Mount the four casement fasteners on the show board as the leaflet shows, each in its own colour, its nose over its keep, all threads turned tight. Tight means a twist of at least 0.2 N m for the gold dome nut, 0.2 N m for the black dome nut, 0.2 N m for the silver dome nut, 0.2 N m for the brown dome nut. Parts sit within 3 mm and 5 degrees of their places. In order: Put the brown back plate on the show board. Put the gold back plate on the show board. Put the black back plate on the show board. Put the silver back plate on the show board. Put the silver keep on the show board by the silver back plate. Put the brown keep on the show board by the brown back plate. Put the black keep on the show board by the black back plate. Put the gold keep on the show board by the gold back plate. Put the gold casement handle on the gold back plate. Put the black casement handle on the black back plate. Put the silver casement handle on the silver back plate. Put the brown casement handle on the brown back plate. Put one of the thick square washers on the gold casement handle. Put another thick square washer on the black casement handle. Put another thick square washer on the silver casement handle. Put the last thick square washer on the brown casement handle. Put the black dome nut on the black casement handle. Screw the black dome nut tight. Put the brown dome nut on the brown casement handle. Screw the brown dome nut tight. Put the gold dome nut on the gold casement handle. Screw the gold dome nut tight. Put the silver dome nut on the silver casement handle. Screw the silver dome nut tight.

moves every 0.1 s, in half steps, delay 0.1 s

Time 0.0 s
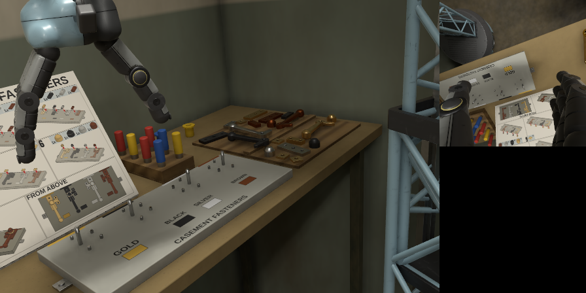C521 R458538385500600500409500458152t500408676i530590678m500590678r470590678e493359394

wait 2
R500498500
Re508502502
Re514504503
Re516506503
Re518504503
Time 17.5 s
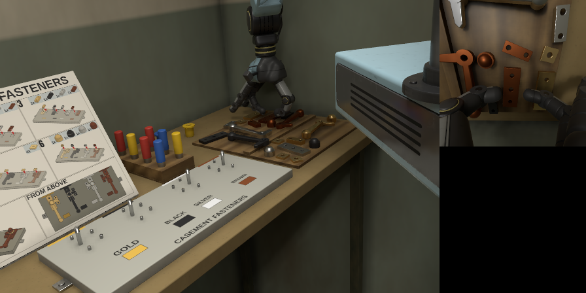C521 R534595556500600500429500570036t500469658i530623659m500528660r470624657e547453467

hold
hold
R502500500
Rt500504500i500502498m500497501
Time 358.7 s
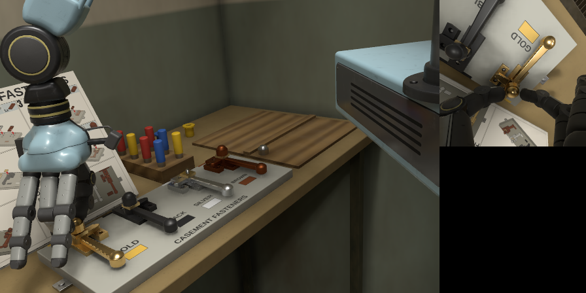C521 R435585402501600493509493401024t500475658i530620662m500522661r470620661e511431422

R500500498500394500500r500503498
R500500498500396500500i500505496r500501499
R500500500500396500500
R502500498500394500500t500502500i500505495m500497500
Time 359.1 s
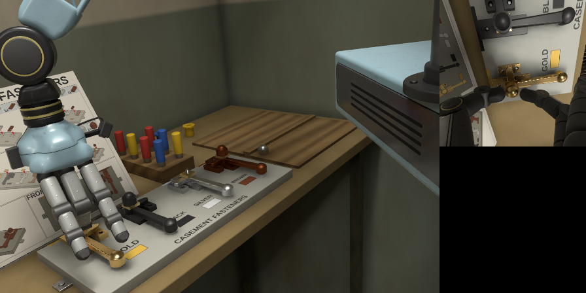C521 R435585402505600496575493434024t500475658i530620661m500522661r470623658e512438430

R502500498500396500500t500505500m500494500r500502498e514554559
R502500498500404500500t500505500i500503497e521576577
R500502504500464500500t500500499m500494500
R502502500500540500500t500501499i500504496m500495498r500502498e492476473
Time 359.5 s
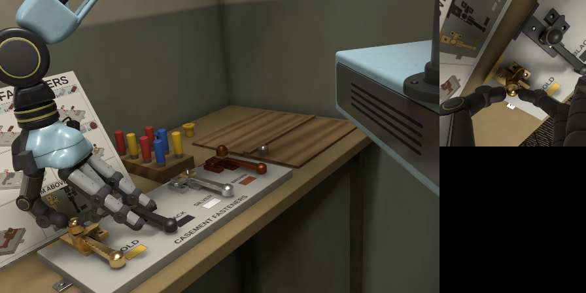C521 R435585402507600500600493497019t500477659i530620661m500519661r470622659e515448442

R500502496500592500500t500502498i500501499m500494496r500499500e477428422
R498502498500608500500i500499500r500498502
R500500502500610500500t500504498i500499500r500498501
R502500504500608500500i500499500m500494497r500499501e492466461
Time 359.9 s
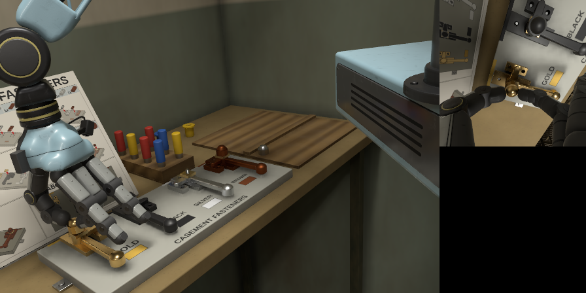C521 R435585401506600496580493440018t500477658i530617664m500519660r470618663e512437430

R500500502500606500500i500501499m500493497r500498501
R500500502500606500500t500505498i500501499m500492496r500499501
R502500502500606500500
R502500502500606500500i500501499m500490496r500495503
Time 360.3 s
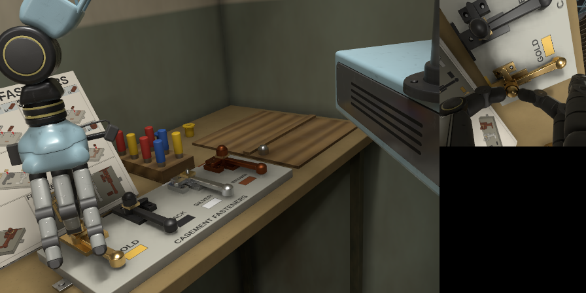C521 R435585402501600493517493402019t500477658i530611668m500519660r470616665e511430421

R502500502500606500500t500506497i500501499m500489495r500496503
R502500500500608500500i500501499r500497502
R502500500500610500500i500503498
R502500500500610500500t500503499i500502499m500494498r500501499e483474423
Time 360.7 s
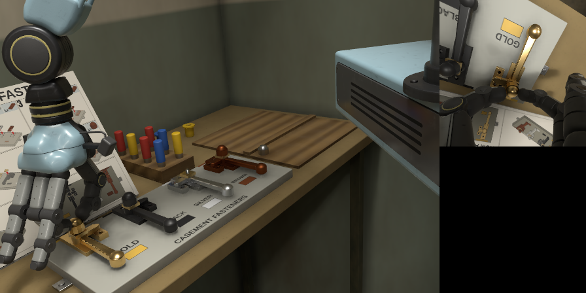C521 R435585402496600494444493417019t500477658i530607671m500519660r470609670e508424409

R502500500500610500500t500499500m500499500r500502499
R502500500500564500500m500501500
R502500498500480500500
R502500502500414500500t500499500m500502500
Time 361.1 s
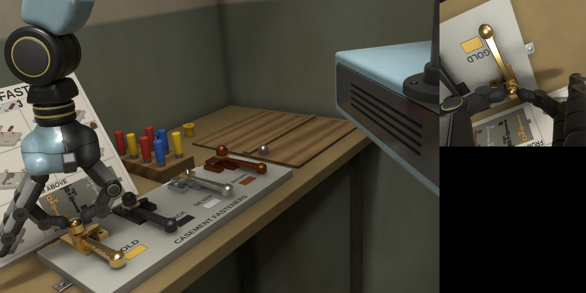C521 R435585402493600497408493461019t500476658i530609670m500519660r470609670e507422401

R500500502500390500500t500498500i500502499m500503500r500502498
R500500500500388500500t500499500i500504497m500503500r500504497
R500500498500390500500i500505496r500506496
R500500502500392500500i500507495m500501500r500509493
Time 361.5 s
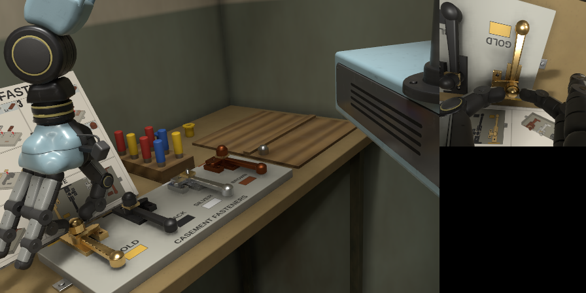C521 R435585402497600493461493408024t500475658i530610669m500522660r470612667e510427416

R500500500500394500500i500510492r500508493e509530551
R500500500500394500500i500507494r500505496
R500500498500394500500i500505496r500508493
R500500500500396500500i500505496r500508493
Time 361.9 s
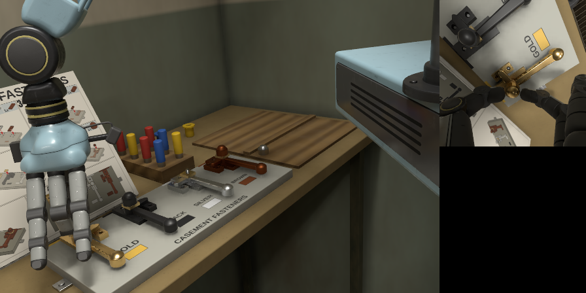C521 R435585402503600494535493407024t500475658i530615665m500523660r470618663e512434426

R500500498500396500500r500505496
R500498498500394500500i500505496r500504497
R502500498500394500500t500503500i500506494m500496499e509542545
R502502498500396500500t500505500m500495499e520568571
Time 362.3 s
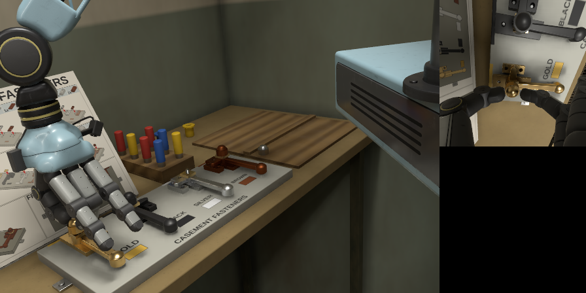C521 R435585402507600497589493456024t500475658i530620661m500523660r470625657e513441434

R502502500500412500500m500495500e523584582
R500500502500448500500t500499500m500495500
Rt500500499i500505496m500497499r500500499e507522518
Rt500503498i500502498m500493496r500497502
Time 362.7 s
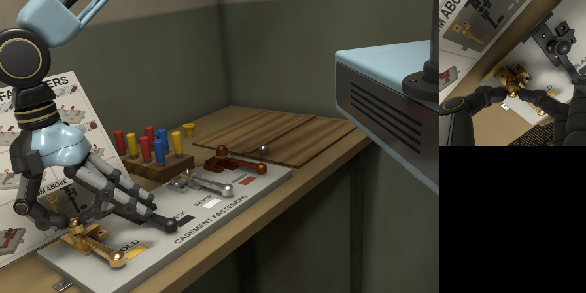C521 R435585402507600500600493506019t500477658i530619662m500519661r470624658e516452445

Rt500506497i500497502m500489494r500494505
R500500500500512500500i500493505m500489494r500493506
R500500500500546500500t500507497i500494505m500488494r500494504
R500500500500580500500i500497502r500495503
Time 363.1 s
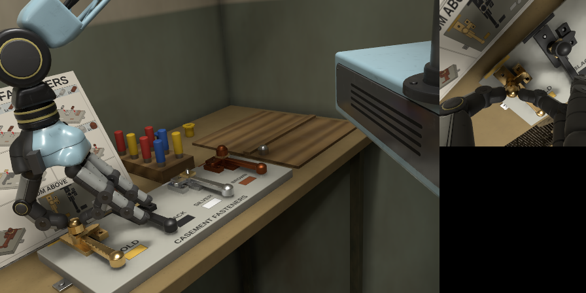C521 R435585402507600500600493500018t500477657i530611668m500519660r470614666e516451444

R500500500500596500500i500499501r500496503
R500502498500598500500r500492505e487446451
R500502498500600500500t500507497i500497502r500493504e475420416
R500500500500602500500i500498501r500497502e473422410
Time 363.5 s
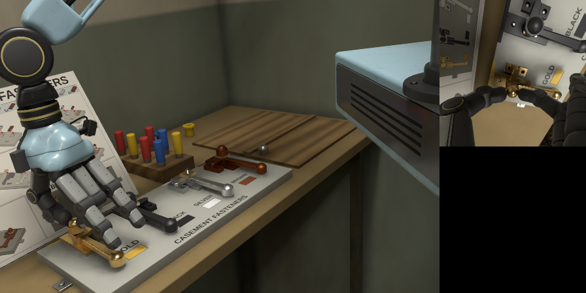C521 R435585402506600495578493438018t500477658i530609669m500519660r470606671e514440435

R500500500500606500500r500497501
R500500500500606500500i500498501
R500500500500606500500i500496502
R500500500500606500500r500496502
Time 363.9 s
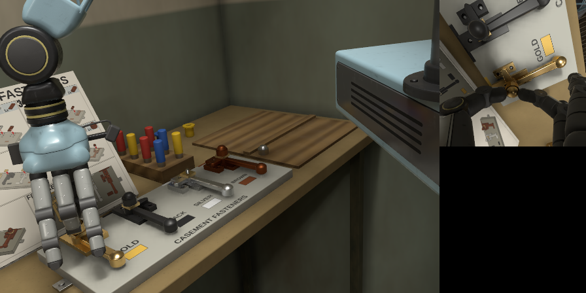C521 R435585402501600493515493401018t500478658i530606671m500519660r470601673e511431423

R500500500500606500500i500496502r500495502
R500500500498606500500i500496502r500495502
R500500500498606500500i500496502r500496501
R500502500500606500500t500503498i500499500m500494497r500501500
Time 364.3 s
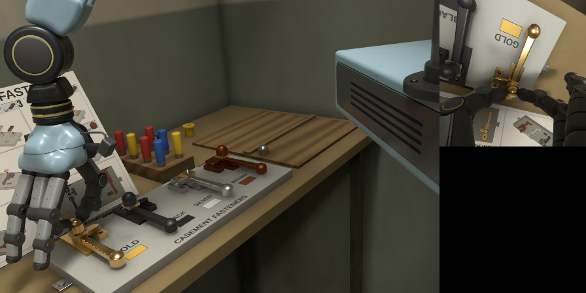C521 R435585402496600494443492418018t500478658i530601674m500519661r470596676e509425411

R500502500500608498500t500499500i500502499m500500499r500503499
R500500500500564500500m500501500
R502500500500480500500t500499500e502502506
R502500500500414500500t500499500m500502501
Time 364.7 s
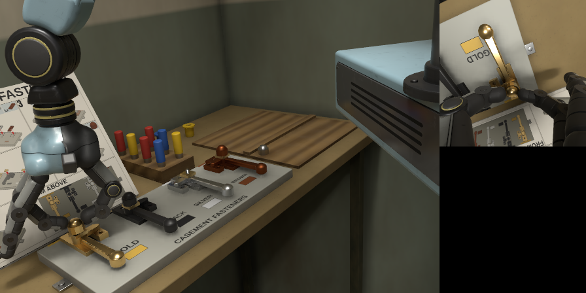C521 R435585402493600497408492461019t500476658i530602673m500519660r470598675e507422403

R500500502500388500500t500498500i500504498m500504500r500505497
R500500500500388500500t500499500i500508495m500503500r500510494
R500500500500390500500i500514491r500516490
R500500500500392500500i500513490r500515490
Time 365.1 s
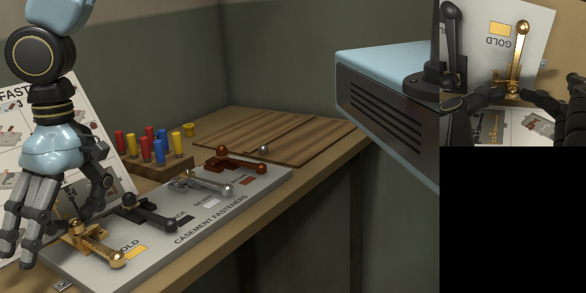C521 R435585402497600493460493408024t500475658i530608670m500523660r470605671e510428417

R500500500500394500500i500511491r500512491
R500500500500396500500i500505496r500509493
R500500498500394500500
R502502498500394500500r500505496
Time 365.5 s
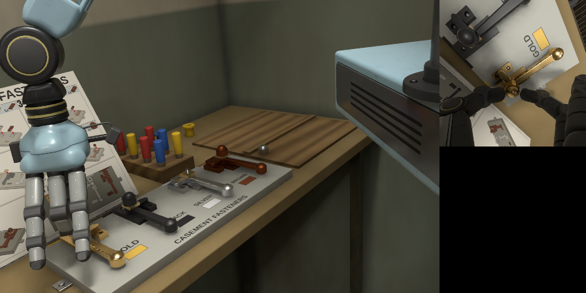C521 R435585402503600493534493406024t500475658i530618663m500523660r470620660e512435428

R500500500500396500500i500505496
R500500500500398500500i500504496r500503498
R500500498500398500500t500503500m500496499e511548549
R502500498500400500500t500505500m500494499e518566565
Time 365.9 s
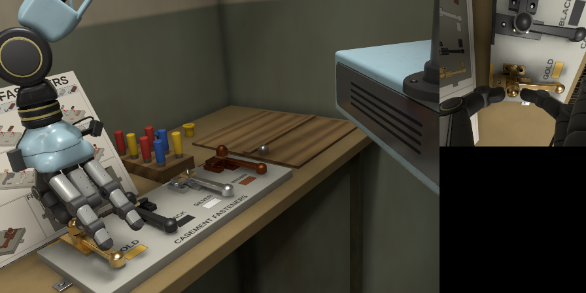C521 R435585402507600497589492455024t500475658i530623658m500523660r470625657e514443436

R502500500500418500500m500495500
R502500500500488500500t500499500m500495500e500504502
R502502496500558500500t500501499i500499501m500497498r500498501e483448447
R500502498500598500500t500503498i500494505m500495497r500495504e477428422
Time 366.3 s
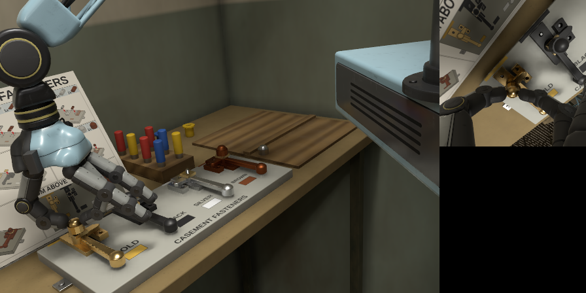C521 R435585402508600499599492486019t500477658i530624657m500519661r470625657e514445438

R498500500500608500500t500503499i500493506m500497498r500493506
R500500500500608500500i500493506m500496498r500494505
R500500502500606500500t500503498i500492506m500494497r500492506
R502500502500606500500t500505498i500492505m500493497r500492506
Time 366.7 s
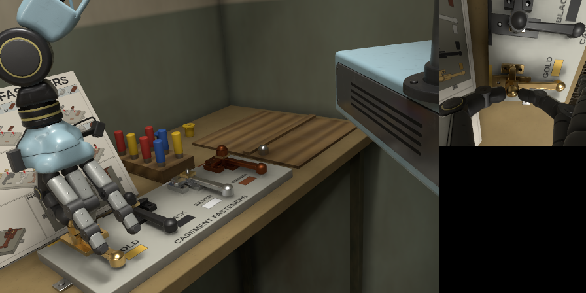C521 R435585402505600494563493422019t500477658i530617663m500519660r470617663e512435427

R502500502500606500500i500493505m500492497r500492505
R502500502500606500500t500506498i500493505r500492505
R502500500500606500500i500493505m500490496r500493504
R502500500500606500500t500506497m500489495r500493504
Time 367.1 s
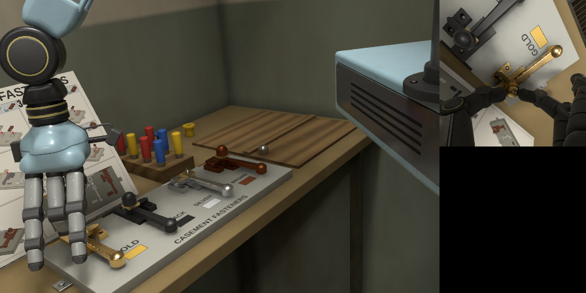C521 R435585402499600493492493401019t500477658i530608670m500519660r470607669e510428418

R502500500500608500500t500507497i500496502r500493504
R502500500500610500500t500506497i500498501m500490495e483472425
R502500498500610500500t500502499i500501500m500496498r500501500
R502500498500604500500t500499500i500502499m500501500r500504497
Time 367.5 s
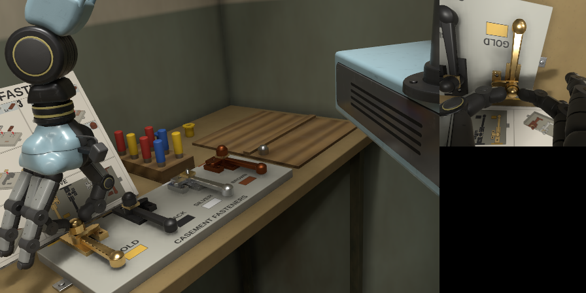C521 R435585402494600495425492435019t500477658i530603673m500519660r470601674e507423404

R502500498500540500500
R500500500500456500500t500499500
R500502502500402500500t500498500m500502500
R500500502500388500500t500498500m500502500r500501500
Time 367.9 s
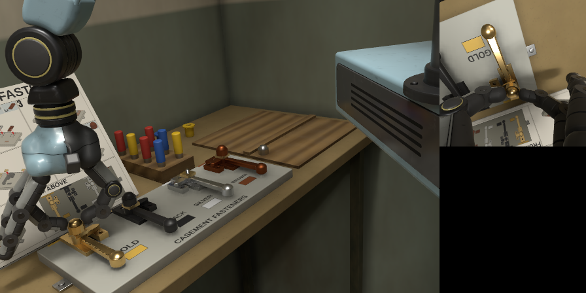C521 R435585402494600496419493442020t500476658i530605672m500520660r470604671e508423406

R500498498500388500500t500499500i500506496m500502500r500506497
R500500500500390500500i500509494r500508496e510530561
R500500502500394500500i500513491r500511493
R500500498500394500500i500512491r500512491
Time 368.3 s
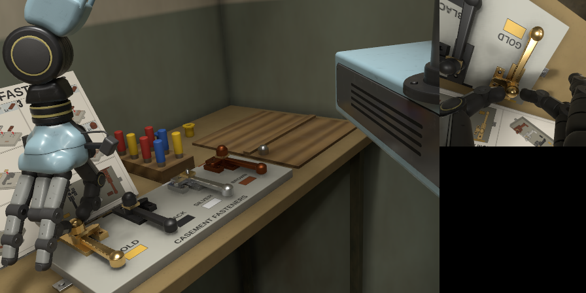C521 R435585402499600493485493401024t500475658i530611667m500522660r470612667e510429419

R500498498500394500500i500510492r500510492
R500500500500394500500r500507494
R500502500500394500500i500504497
R500500500500394500500i500502498r500502498
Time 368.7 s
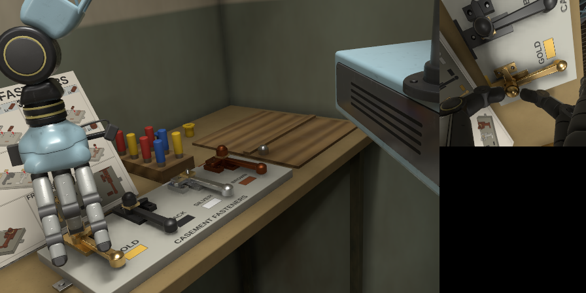C521 R435585402504600494557493418024t500475658i530623659m500523660r470623658e512436429

R502500498500396500500t500501500i500501499m500499500e506536536
R502500498500396500500t500505500m500495500e516558561
R502502498500398500500e521576577
R500500502500444500500t500499500m500495500e508534533
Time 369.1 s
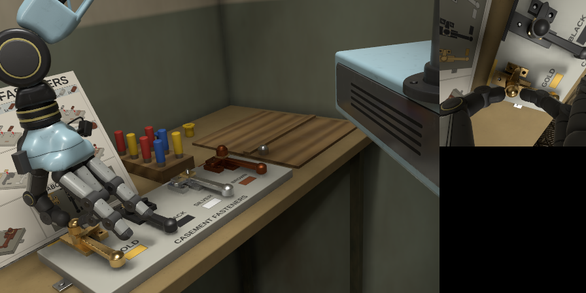C521 R435585402507600498597492479020t500477658i530622659m500520660r470624657e515447440

R502502498500522500500t500500499m500498499e485460457
R500500496502582500500t500502498i500501499m500494497r500498502e473424414
R498500498502606500500i500499501m500495498r500495504
R500500504500610500500t500504499i500497502m500495498r500494505e491460453
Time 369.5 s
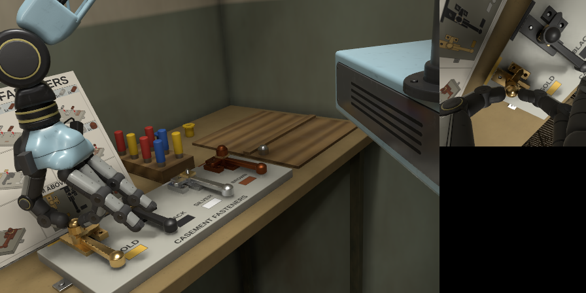C521 R435585401507600498592493461019t500476657i530622660m500519660r470623658e512438430

R502500504498608500500t500504499i500496503m500494497r500493506
R500500502500606500500i500496503m500493497r500494505
R500500502500606500500t500505498i500492506m500492496r500492506
R500500500500606500500i500492506m500491496r500492505
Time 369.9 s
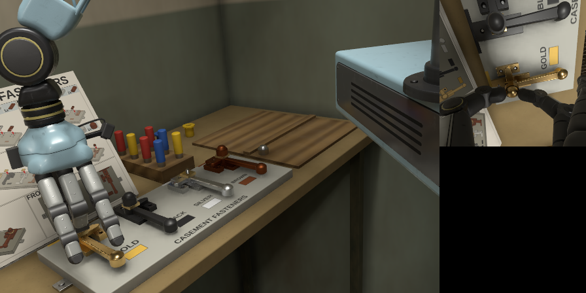C521 R435585402503600493539493408019t500477658i530617663m500519660r470615664e511432422

R502500500500608500500t500506498i500492505m500490495r500492505
R502500500500610500500i500494504m500489495r500492505
R502500500500610500500t500506497i500494504m500488494r500492505
R502500500500610500500t500507497i500493504r500492505
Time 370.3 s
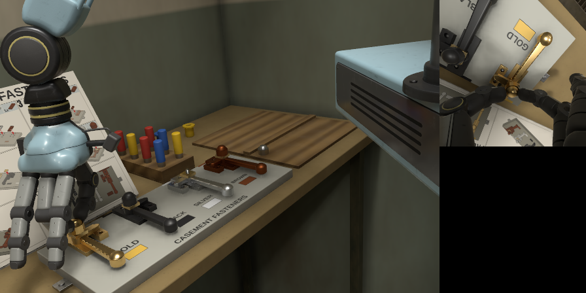C521 R435585402498600493463493407019t500477658i530608670m500519661r470605671e509425412

R502500500500610500500t500504498i500498501m500493497r500498501e483476423
R502500500500612500500t500499500i500504498m500499500r500505497
R502500500500592500500i500505497m500501500
R500500500500550500500t500499500
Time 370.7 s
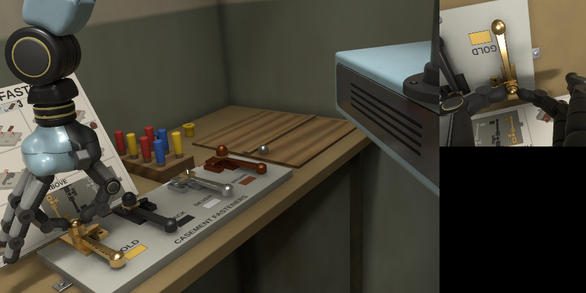C521 R435585402493600497408493461019t500477658i530607671m500519661r470604672e506421397

Rt500498500m500502500
R500500500m500502500
Ri500508494m500503500r500509494
Ri500512491r500513491
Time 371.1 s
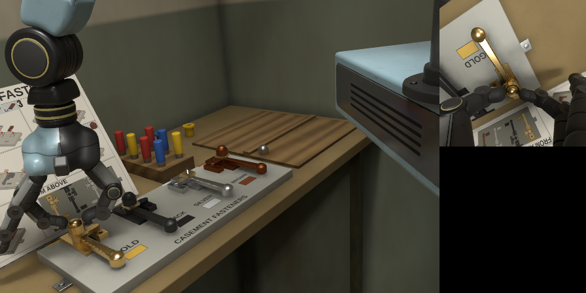C521 R435585402493600498404493473023t500475658i530608670m500521661r470607670e505421396

R500500500500494500500i500513490r500514490
R500500500500460500500i500509493m500500499r500510493
R502500500500418500500i500506495r500505495
R502500502500394500500r500502498
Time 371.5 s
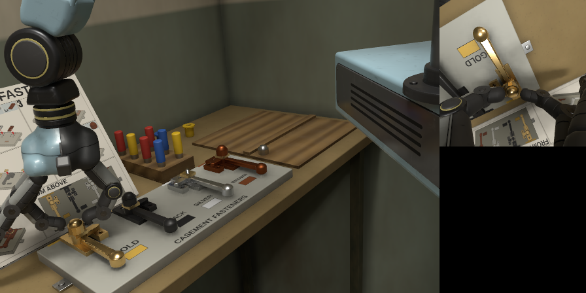C521 R435585402494600497411493456024t500475658i530622659m500523660r470623659e506422401

R502500502500390500500r500503497
R500500498500390500500r500503497
R500500500500388500500r500505496e512528561
R498498500500390500500
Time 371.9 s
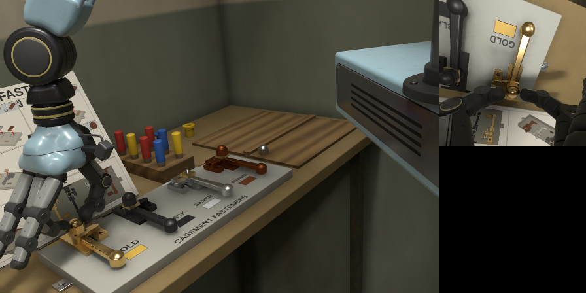C521 R435585402498600493468493405024t500475658i530624657m500522660r470621661e509427415

R500500498500392500500
R500500500500394500500
R502500500500396500500
R500500500500396500500
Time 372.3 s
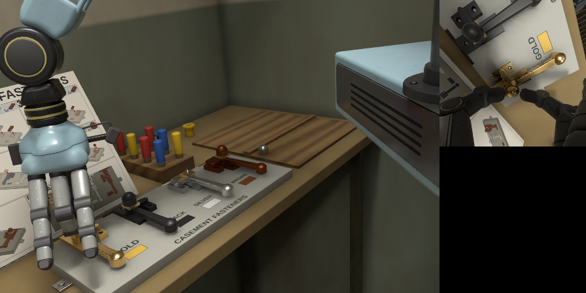C521 R435585402503600494544493410024t500475658i530624657m500522660r470623658e511434425

R500500498500394500500
R500500500500394500500t500502500m500499500r500501499
R502500498500394498500t500505500m500495500e509544547
R502500498500400500500e520568573
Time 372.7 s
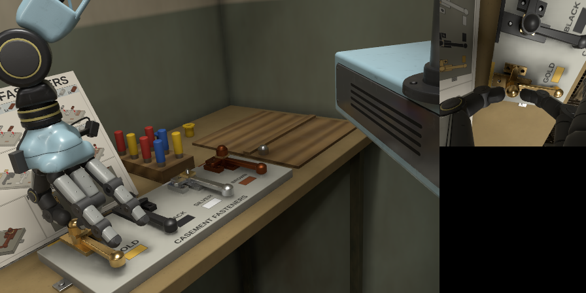C521 R435585402507600497593493465023t500476658i530624657m500522660r470623659e513441433

R502502500500462500500t500504500m500495500r500502498
R502502502500540500500t500500499m500498499e492474471
R502500498502592500500t500503498i500496503m500494497r500499500e478434427
R500500498502608500500t500506497i500493506m500490495r500496503
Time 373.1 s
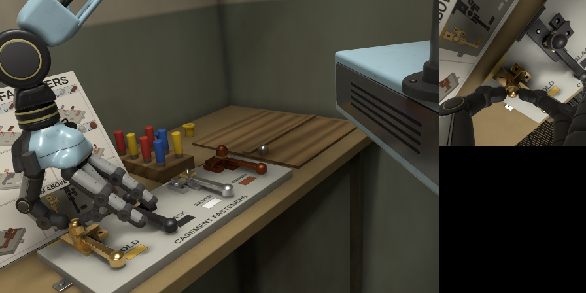C521 R435585402507600498597492475019t500477658i530624657m500520660r470622659e512440433

R500500502500608500500t500507496i500492506m500489494r500493505e493462457
R502500504498608500500i500492506r500494504
R502500502500608500500i500492506r500496503
R502500502500610500500i500492505
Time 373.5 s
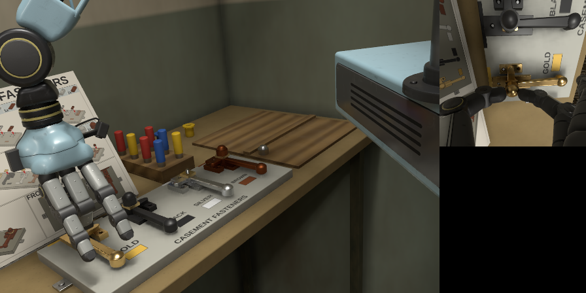C521 R435585402504600494553493415019t500477658i530615665m500519660r470608670e511434425

R502500500500608500500i500492505r500501499
R502500500500608500500t500506497i500492505
R502500500500610500500i500492505
R502500500500612500500i500492504r500503498e486468433
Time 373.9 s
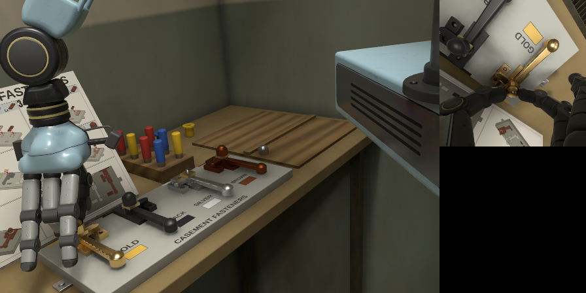C521 R435585402499600493479493403018t500477657i530605671m500519660r470605672e509427415

R502500500500612500500t500506498i500493504m500490495
R502500500500610500500t500503499i500499500m500495498r500502499
R502500500500610500500t500499500i500505498m500499500r500499500
R502500500500556500500m500501500r500499500
